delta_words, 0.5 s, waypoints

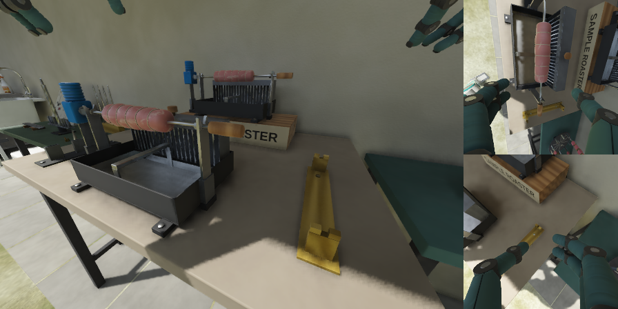R 325 -67 320, -18 82 54, 95 0 32, 37, tips 0 -28 145, 12 27 147, -12 26 146. L -209 -92 284, 16 91 37, 41 -41 82, 99, tips 0 59 146, 12 -57 147, -12 -58 147. Base. Head 0 24. Camera 1057, 0 41 91, 100 0 0

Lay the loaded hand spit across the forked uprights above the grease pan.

R right 0 close 1t500500499i500501500m500500500 L up 3 near 2 tipaway 0 open 1t500500500i500500500m500500500 B500500500 E500499
